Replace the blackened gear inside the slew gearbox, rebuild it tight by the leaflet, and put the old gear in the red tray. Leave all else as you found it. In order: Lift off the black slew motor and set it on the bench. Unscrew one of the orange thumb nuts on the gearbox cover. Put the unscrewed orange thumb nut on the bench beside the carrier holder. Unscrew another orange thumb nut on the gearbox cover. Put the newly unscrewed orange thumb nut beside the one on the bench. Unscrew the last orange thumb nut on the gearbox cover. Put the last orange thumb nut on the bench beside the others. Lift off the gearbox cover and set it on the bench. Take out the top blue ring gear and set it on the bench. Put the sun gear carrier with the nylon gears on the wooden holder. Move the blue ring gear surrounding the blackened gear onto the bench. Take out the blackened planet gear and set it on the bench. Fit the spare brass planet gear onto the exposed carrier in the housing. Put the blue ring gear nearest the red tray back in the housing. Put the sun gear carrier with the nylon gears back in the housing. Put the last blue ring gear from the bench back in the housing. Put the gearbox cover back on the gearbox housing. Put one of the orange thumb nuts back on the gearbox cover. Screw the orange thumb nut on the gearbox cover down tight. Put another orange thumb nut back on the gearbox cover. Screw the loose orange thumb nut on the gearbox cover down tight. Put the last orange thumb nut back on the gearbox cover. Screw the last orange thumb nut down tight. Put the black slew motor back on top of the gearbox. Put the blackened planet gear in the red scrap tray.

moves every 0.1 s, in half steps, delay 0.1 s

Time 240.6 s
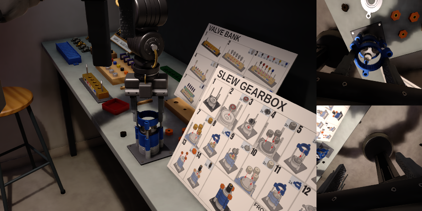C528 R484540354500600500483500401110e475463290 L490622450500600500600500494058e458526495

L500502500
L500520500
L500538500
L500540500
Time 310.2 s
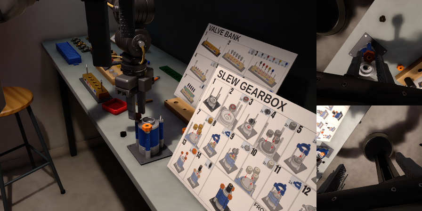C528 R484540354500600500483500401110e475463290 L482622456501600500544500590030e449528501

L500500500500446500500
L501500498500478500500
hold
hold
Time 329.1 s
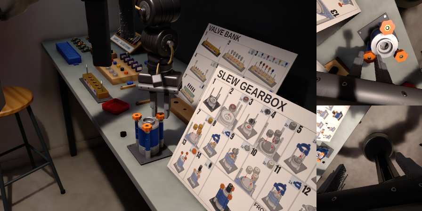C528 R484540354500600500483500401110e476463290 L498622455500600500412500548024e461522493

L498500499500556500506
hold
L500500500
hold
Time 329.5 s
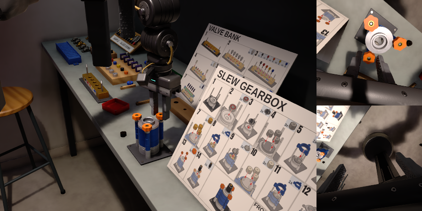C528 R484540354500600500483500401110e476463290 L498622455500600500427500568030e461522492

hold
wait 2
L500500500500454500500
L500500500500408500500
L500500500500386500500e499506502
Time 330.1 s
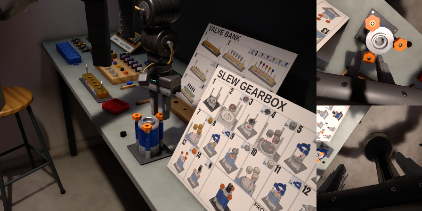C528 R484540354500600500483500401110e476463290 L498622455500600500414500550030e460524493

L500498500500384500500
L500498500500382500500
L500498500500382500500
L500500500500384500500e499506502
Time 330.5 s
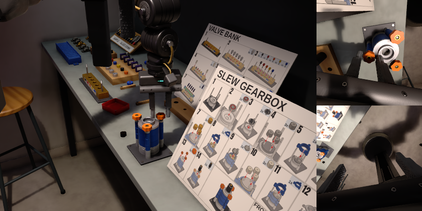C528 R484540354500600500483500401110e475463290 L498622455500600500405500470030e460525494

L501500498500386500500
L500500497500384500500
L498498499500384500500
L499500502500382500500e497504503
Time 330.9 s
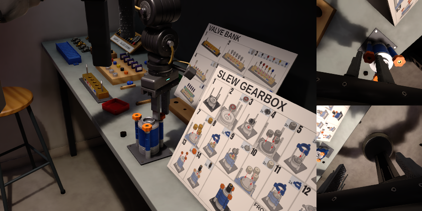C528 R484540354500600500483500401110e475463290 L498622455500600500458500409030e460527494

L500500500500384500500
L501500498500384500500
L500500500500384500500
L500500500500384500500e497504503
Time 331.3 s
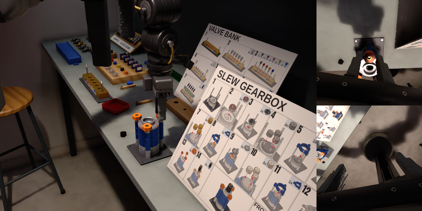C528 R484540354500600500483500401110e475463290 L498622455500600500539500408030e459529494

L500498500500384500500
L500498500500384500500
L500500500500384500500
L500500500500382500500e500504500
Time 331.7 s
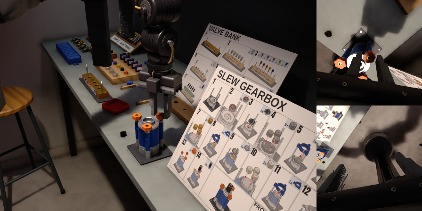C528 R484540354500600500483500401110e475463290 L498621455500600500595500467030e459530495

L500500500500384500500
L500498497500384500500e504486495
L498500499500384500500
L500498500500384500500
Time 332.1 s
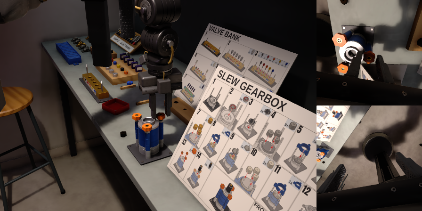C528 R484540354500600500483500401110e475463290 L498622455500600500587500548030e459529494

L500498500500386500500e500504500
L500500500500398500500
L500500500500416500469
L500500500500450500500
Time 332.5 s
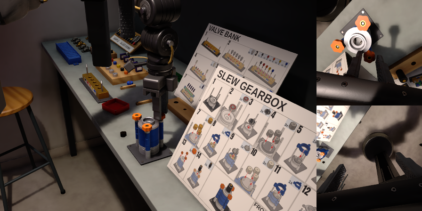C528 R484540354500600500483500401110e475463290 L498621455500600501529499596030e459530495

L500500500500480500500
hold
hold
hold
hold
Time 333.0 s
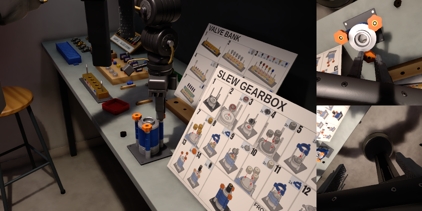C528 R484540354500600500483500401110e475463290 L498621455500600501514499599024e459531495

L500500500500546500500e501494498
L500500500500592500500
L500500500500614500500
L500500500500616500500e501490498
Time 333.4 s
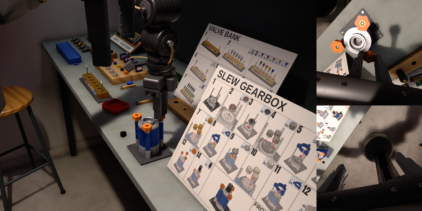C528 R484540354500600500483500401110e475463290 L498621455500600500562500579024e459530495

L500500500500616500500
L500500500500616500500
L500500500500618500500e501492498
L500500500500618500500
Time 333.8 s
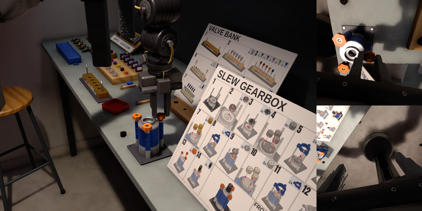C528 R484540354500600500483500401110e476463290 L498621455500600500600500506024e459528494

L500500500502616501500
L500500500502616501500e505490494
L500500500500616500500
L500500500500616500500
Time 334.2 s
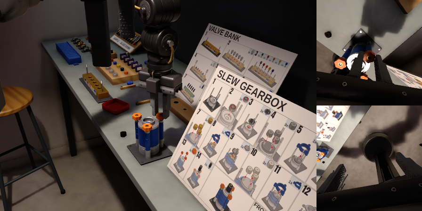C528 R484540354500600500483500401110e475463290 L498622455500600500572500431024e460526494

L500500500500616500500e504488495
L500500500501616498500
L500500500501618498500
L500500500500618500500
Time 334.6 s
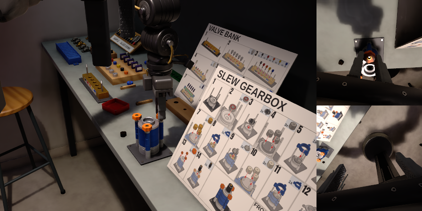C528 R484540354500600500483500401110e475463290 L498622455500600500497500400024e460524493

L500500500502616501500e507490495
L500500500503618500500
L500500500501618498500
L500500500501616498500e499508502
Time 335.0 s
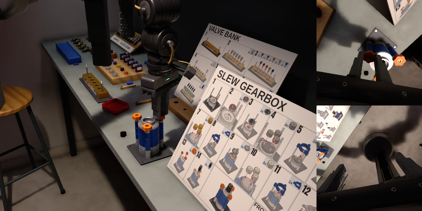C528 R484540354500600500483500401110e476462290 L498622455500600500424500435024e460523493

L500500500501618498500
L500500500501616498500
L500500500501616498500
L500500500501612498500e502486494
